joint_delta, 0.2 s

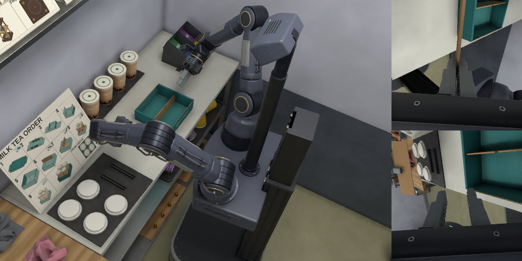R joints 24 15 -12 114 42 65 -49, 387 -245 199, 24 77 -59, -10 -58 -81, 27. L joints 8 35 7 92 20 70 -23, 454 101 199, -23 -68 -70, -15 -68 71, 2. Torso joints 523. Base. Camera -65 1069 1564, 16 -61 -77, -93 -36 9

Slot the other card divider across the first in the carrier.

R518531527526597520444500 L528532538504567510458498 B500500500
